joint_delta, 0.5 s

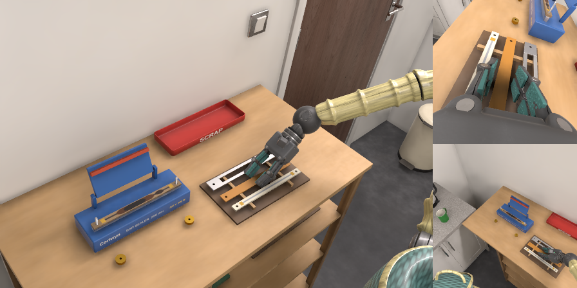R joints 168 56 4 126 -6 -33 98, 597 -254 41, 24 75 -62, 95 -30 0, 40. Torso joints 462. Base. Camera 249 663 1054, 35 -64 -68, -83 -55 9

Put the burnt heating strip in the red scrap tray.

R468453584473536497540500 B500500500
